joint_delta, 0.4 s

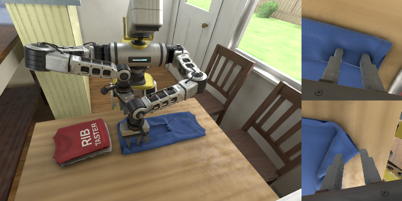R joints 113 35 -106 134 -79 76 -20, 289 -97 855, 2 0 -100, -91 -42 -2, 29. L joints 92 1 -98 76 94 -80 -99, 448 -70 797, 1 -5 -100, 13 -99 5, 30. Torso joints 283. Base. Camera 857 -126 1395, -74 21 -64, 20 98 9

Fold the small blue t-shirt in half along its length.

R508479486502493485662503 L497480502474502497494516 B500500500
